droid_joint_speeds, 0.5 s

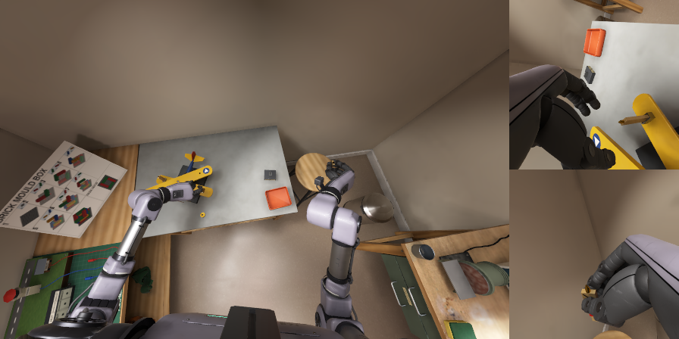R joints -12 3 135 145 62 -88, 483 -262 411, 83 8 -56, 22 -95 20, 0, tips 15 37 124, 21 52 125, 5 53 125, -11 45 120, -28 49 110. L joints -17 32 112 63 -58 -102, 398 321 205, 58 6 -82, 1 100 8, 56, tips 15 -10 124, 24 -81 126, 5 -81 125, -11 -40 65, -27 -38 59. Torso joints 777. Base. Camera 216 5 984, 36 3 -93, 8 -100 0

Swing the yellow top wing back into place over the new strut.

[0.00, 0.00, 0.00, 0.00, 0.00, 0.00, 1.00, 0.000, 0.000, 0.000, 0.000, 0.000, 0.000, 0.000, 0.000, 0.000, 0.000, 0.000, 0.000, 0.000, 0.000, 0.000, 0.38, -0.63, -0.06, -1.46, -0.73, 1.23, 0.10, 0.000, 0.021, 0.000, 0.002, -0.023, 0.000, 0.000, -0.023, 0.000, 0.000, 0.000, 0.000, 0.000, 0.000, 0.000, 0.000, 0.000, 0.000, 0.000]
